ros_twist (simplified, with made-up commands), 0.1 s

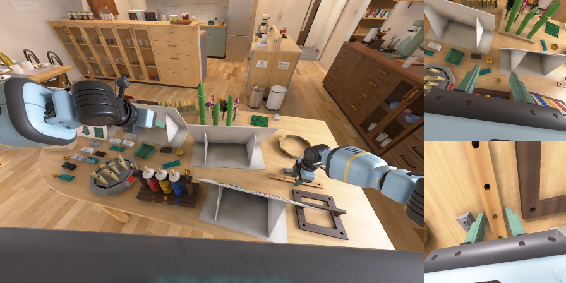R 508 -404 15, 0 1 -100, -98 18 0, 42. L 494 232 362, 66 -8 -75, -13 -99 0, 60. Base. Head 3 45. Camera 114 4 670, 70 4 -71, 5 -100 0

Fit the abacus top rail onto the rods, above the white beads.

right_twist: {linear: {x: 0.000, y: 0.000, z: 0.000}, angular: {x: 0.00, y: 0.00, z: 0.00}}
right_gripper: {position: 0.042}
left_twist: {linear: {x: 0.000, y: 0.000, z: 0.000}, angular: {x: 0.00, y: 0.00, z: 0.00}}
left_gripper: {position: 0.060}
cmd_vel: {linear: {x: 0.000, y: 0.000}, angular: {z: 0.00}}
head: {pan: 0.00, tilt: 0.00}
